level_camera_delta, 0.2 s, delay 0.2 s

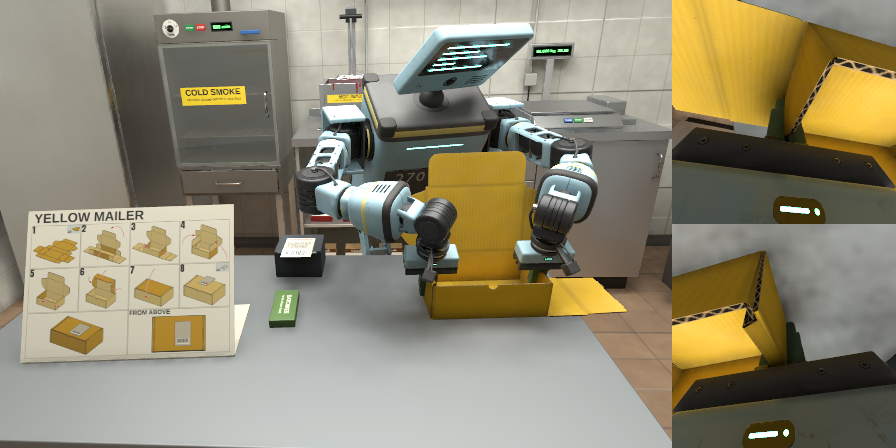R 188 554 961, 0 95 32, -100 0 0, 8. L 434 557 965, 0 96 27, -100 0 1, 2. Base. Camera 583, -1 37 93, 100 4 0

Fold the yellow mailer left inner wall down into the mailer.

R497526511503500500515 L500502500500500500498 B500500500
